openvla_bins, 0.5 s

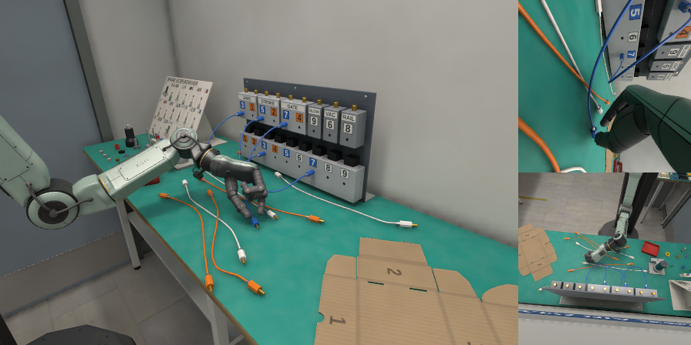R -16 98 789, 30 87 -40, 95 -24 20, 4, tips 20 39 149, 21 74 150, 8 52 90, -14 49 80. Base. Camera 1194, -5 -91 -41

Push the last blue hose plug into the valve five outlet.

130 141 128 128 128 128 1 128 131 127 128 124 128 128 129 127 128 128 127 128 128 128
